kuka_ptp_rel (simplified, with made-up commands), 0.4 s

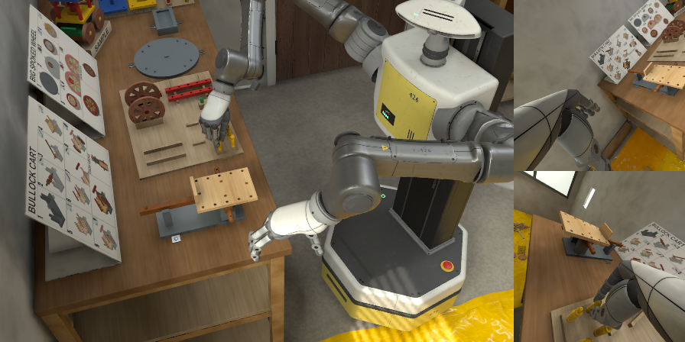R joints 111 83 -122 130 59 -28 56, 596 -244 58, 5 3 -100, 85 53 5, 0, tips 16 37 134, 18 60 136, 7 48 71, -11 45 62. L joints -52 146 70 78 128 -59 -4, 688 320 293, 0 0 -100, -86 52 0, 104, tips 9 10 133, 25 -112 135, 7 -113 135, -11 -113 131. Torso joints 543. Base. Camera 996 826 1174, -29 -60 -74, -88 47 -3

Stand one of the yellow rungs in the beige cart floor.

R: PTP_REL {A1 3.82, A2 0.60, A3 -0.33, A4 0.26, A5 6.10, A6 -1.07, A7 -3.77}
R: GRIP(0.2)
R: SET_middle({middle_x 0.0, middle_y 0.0, middle_z -1.4})
